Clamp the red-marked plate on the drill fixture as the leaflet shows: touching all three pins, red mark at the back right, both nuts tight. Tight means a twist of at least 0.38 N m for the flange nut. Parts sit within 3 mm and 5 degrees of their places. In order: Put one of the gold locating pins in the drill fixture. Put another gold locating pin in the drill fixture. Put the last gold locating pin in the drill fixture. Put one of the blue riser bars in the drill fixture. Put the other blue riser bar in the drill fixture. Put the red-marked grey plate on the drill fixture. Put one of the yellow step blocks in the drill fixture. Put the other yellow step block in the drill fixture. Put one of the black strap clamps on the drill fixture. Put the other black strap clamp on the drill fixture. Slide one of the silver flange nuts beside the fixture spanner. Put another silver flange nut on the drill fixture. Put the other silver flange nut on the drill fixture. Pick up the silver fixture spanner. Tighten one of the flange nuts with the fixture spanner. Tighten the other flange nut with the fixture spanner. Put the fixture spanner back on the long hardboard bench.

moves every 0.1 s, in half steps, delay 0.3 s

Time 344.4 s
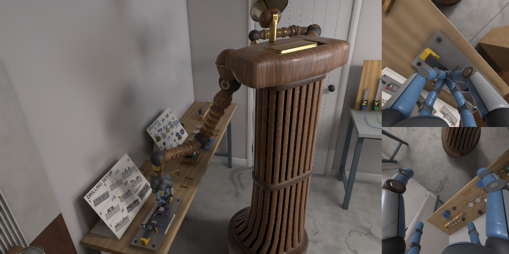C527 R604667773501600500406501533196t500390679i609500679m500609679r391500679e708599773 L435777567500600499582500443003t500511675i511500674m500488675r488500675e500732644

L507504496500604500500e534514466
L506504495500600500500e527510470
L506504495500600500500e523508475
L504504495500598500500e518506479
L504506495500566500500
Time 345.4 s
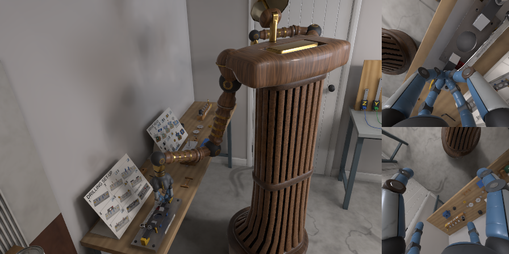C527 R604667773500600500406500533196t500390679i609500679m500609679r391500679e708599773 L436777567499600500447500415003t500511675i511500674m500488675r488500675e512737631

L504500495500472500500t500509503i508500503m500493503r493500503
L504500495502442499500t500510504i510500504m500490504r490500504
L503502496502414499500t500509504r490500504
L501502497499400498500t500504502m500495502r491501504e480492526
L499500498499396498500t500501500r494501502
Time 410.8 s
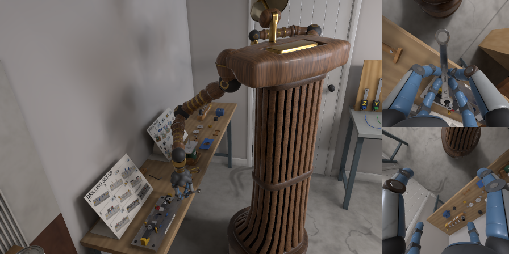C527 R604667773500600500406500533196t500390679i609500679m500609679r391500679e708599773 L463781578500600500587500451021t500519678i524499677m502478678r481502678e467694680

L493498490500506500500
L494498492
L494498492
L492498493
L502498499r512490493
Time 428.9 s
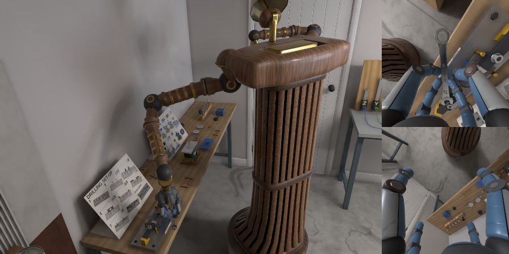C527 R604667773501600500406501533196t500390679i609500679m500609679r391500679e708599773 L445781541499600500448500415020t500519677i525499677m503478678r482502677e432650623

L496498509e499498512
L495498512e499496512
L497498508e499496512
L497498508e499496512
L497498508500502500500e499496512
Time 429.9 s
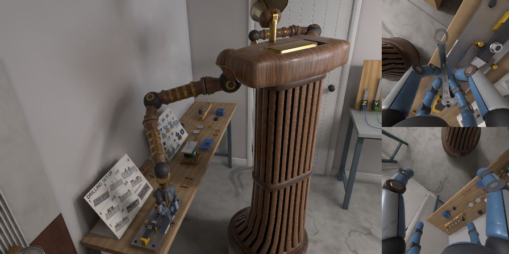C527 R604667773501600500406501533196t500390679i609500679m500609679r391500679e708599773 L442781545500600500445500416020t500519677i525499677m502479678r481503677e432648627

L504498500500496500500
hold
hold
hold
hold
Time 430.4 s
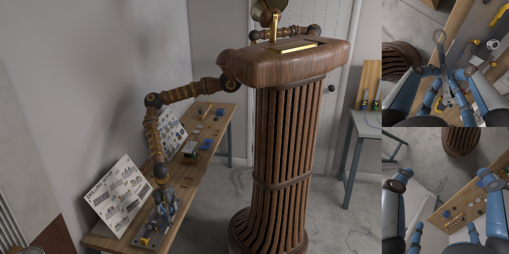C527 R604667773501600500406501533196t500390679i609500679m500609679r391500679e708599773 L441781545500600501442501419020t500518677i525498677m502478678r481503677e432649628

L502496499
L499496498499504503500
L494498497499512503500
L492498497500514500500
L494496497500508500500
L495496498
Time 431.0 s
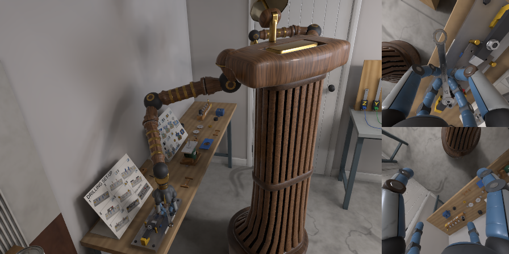C527 R604667773501600500406500533196t500390679i609500679m500609679r391500679e708599773 L441781545499600500440500420020t500518677i525498677m502478678r481503677e432649628

hold
hold
L504498500499490503500
L510496502499482503500
L510496502500488500500
L506498499500496500500t501489494m492517491r512490494
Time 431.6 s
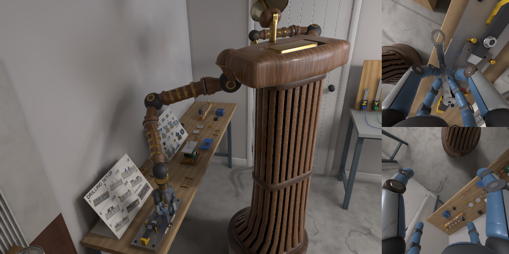C527 R604667773501600500406500533196t500390679i609500679m500609679r391500679e708599773 L441781545500600500436500423020t500517677i525497677m501478678r481503677e432650628

hold
hold
L504498495
L507498492t501489494r511489494e499494489
L511498486e499494485
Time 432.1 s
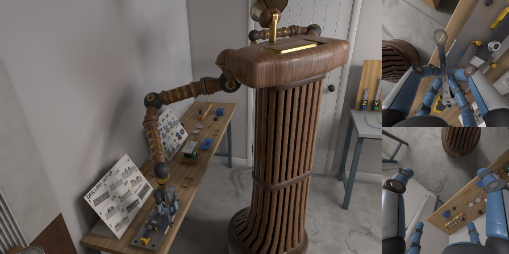C527 R604667773501600500406501533196t500390679i609500679m500609679r391500679e708599773 L442781545499600500443500418020t500518677i525498677m502478678r481503677e432649628

L512496480e501504488
L512496480e502508490
L510498481e502504486
L511498486
L508494489500502500500
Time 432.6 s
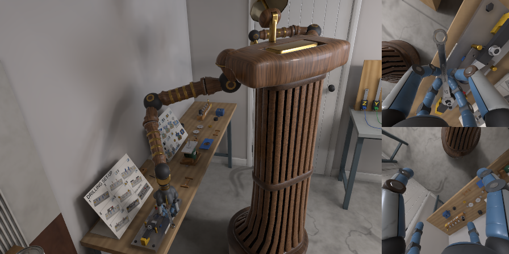C527 R604667773501600500406501533196t500390679i609500679m500609679r391500679e708599773 L444781542499600500443500418020t500518677i525498677m502478678r481503678e432649625

L497480495500514500500
L486468498500532500500
L474468502500550500500e498492522
L466476504500564500500e498496519
L463480503501570502500
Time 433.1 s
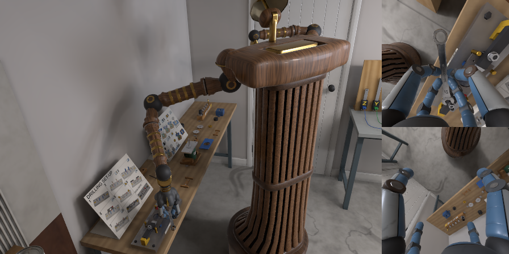C527 R604667773501600500406501533196t500390679i609500679m500609679r391500679e708599773 L445779539500600500439500421020t500518677i525498677m502478678r481502678e432649623

L463482503501570502500
L463482503500570500500e501506520
L464482505500570500500e501504520
L464482505501570502500e501504515
L463486503501570502500e502506512
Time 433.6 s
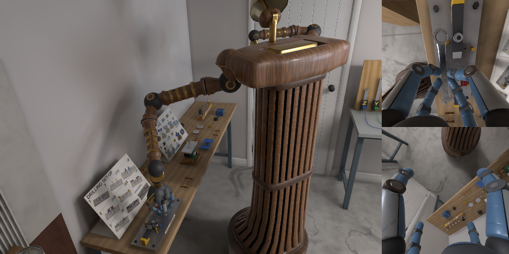C527 R604667773501600500406501533196t500390679i609500679m500609679r391500679e708599773 L435773540499600501405500469020t500518677i525498677m502478678r481502678e432650629

L463490503501570502500e503510514
L464498505501570502500e504514512
L463504503499570503500e504518507
L463508503500570500500e505520504
L463514503500568500500e506524503
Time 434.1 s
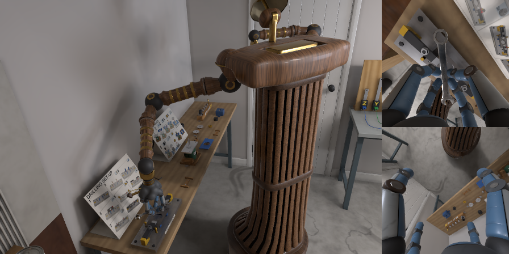C527 R604667773501600500406501533196t500390679i609500679m500609679r391500679e708599773 L424769541500600501407499537020t500518677i525498677m502478678r481502678e433652632

L463514503499568503500e506522503
L466516504501570502500e506522499
L466516504501570502500e507524496
L463514503499570503500e505520497
L465518502499568503500e506522495
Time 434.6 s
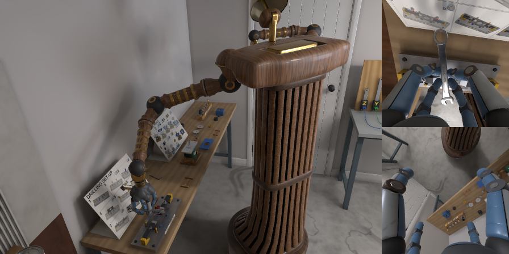C527 R604667773501600500406501533196t500390679i609500679m500609679r391500679e708599773 L413772543500600501451499587020t500518677i525498677m502478678r481502678e434657633

L472524503500556500500e507526492
L480526501500540500500
L489516501499520503500
L498502501499506503500
hold
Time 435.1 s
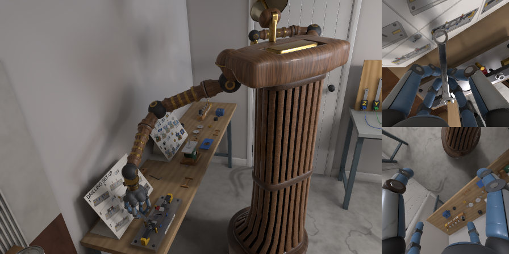C527 R604667773500600500406500533196t500390679i609500679m500609679r391500679e708599773 L402779544502600501517499599020t500518677i525498677m502478678r481502678e437666630

hold
hold
hold
L503498496
L505498493
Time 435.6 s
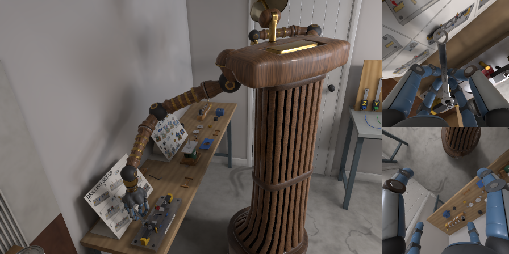C527 R604667773501600500406501533196t500390679i609500679m500609679r391500679e708599773 L401781544501600500522500597020t500518677i525498677m502478678r481502678e437666630

L508496489500502500500
L510496488
L511498490
L512498492
L513496491
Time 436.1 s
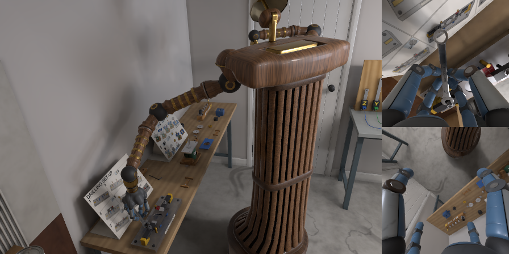C527 R604667773501600500406501533196t500390679i609500679m500609679r391500679e708599773 L402781542501600500523500597020t500518677i525498677m502478678r481502678e437666630

L515496490
L513496491
L511498490
L512498492
L512496498500506500500
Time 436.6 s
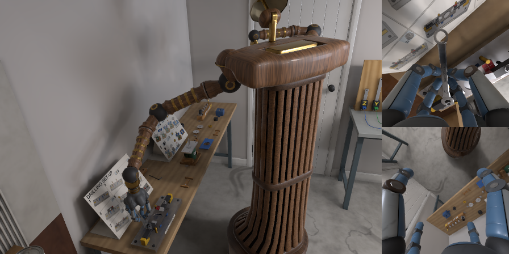C527 R604667773501600500406501533196t500390679i609500679m500609679r391500679e708599773 L404781541501600500523500597020t500518677i525498677m502479678r481502678e437667629

L513496503500512500500e499496507
L512498505500514500500
L510498506500514500500
L512498505502514499500
L512496505502514499500
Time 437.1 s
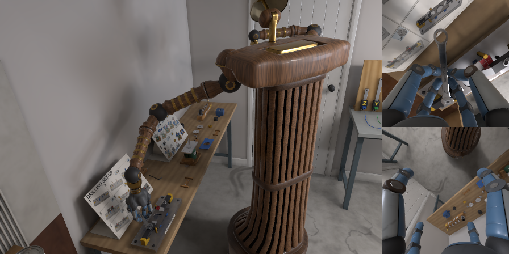C527 R604667773501600500406501533196t500390679i609500679m500609679r391500679e708599773 L407781540501600500529500596020t500518677i525498677m502478678r481502678e437667629

L512496505500514500500
L512498505500514500500
L512498505500514500500
L513496504500514500500
L513496504502514499500e499496507
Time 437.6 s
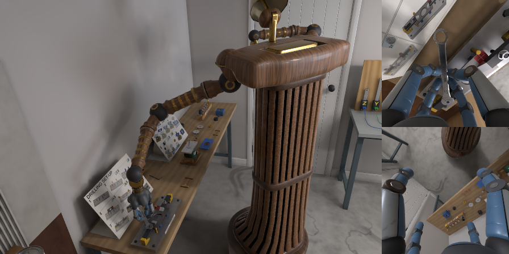C527 R604667773501600500406501533196t500390679i609500679m500609679r391500679e708599773 L410781542501600500541499591020t500518677i525498677m502478678r481502678e437667631

L513498504502514499500
L513498503500514500500
L513498503500514500500
L513496504500514500500
L513496504500514500500
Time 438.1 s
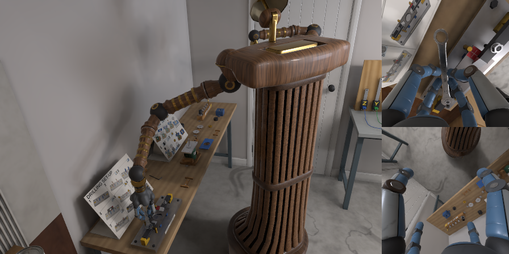C527 R604667773501600500406501533196t500390679i609500679m500609679r391500679e708599773 L413781543501600500553499585020t500518677i525498677m502478678r481502678e438668633

L513498503500514500500
L514498502502514499500
L515498503502514499500
L514498502500514500500e501500506
L514498502500514500500e500500504
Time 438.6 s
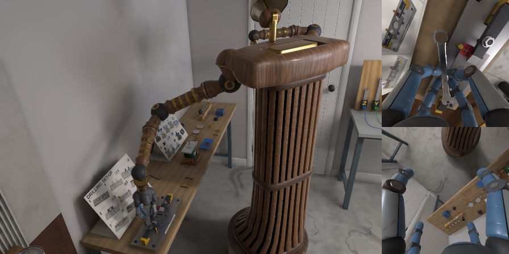C527 R604667773501600500406501533196t500390679i609500679m500609679r391500679e708599773 L415781543501600500564499577020t500518677i525498677m502478678r481502678e438669636

L514496502500514500500e501502506
L514498502500514500500
L514498502502514499500
L516498501502514499500
L516498501500514500500
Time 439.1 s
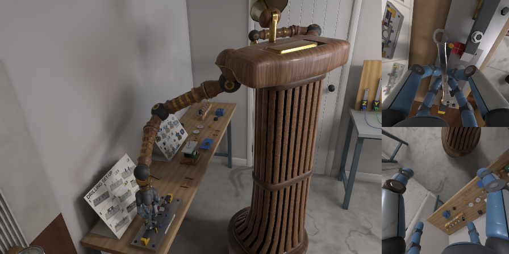C527 R604667773501600500406501533196t500390679i609500679m500609679r391500679e708599773 L418781544501600500574500567020t500518677i525498677m502478678r481502678e439670637

L516496501500514500500
L516496501502514499500
L515498499502514499500
L502498499500498500500
L496496502500490500500
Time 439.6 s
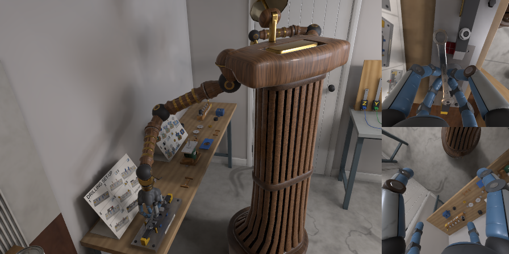C527 R604667773501600500406501533196t500390679i609500679m500609679r391500679e708599773 L422781544501600500583499555020t500518677i525498677m502478678r481502678e440672638

Lt501489493i488510494m491517490r511490493
hold
hold
L504498498
L504498498500502500500
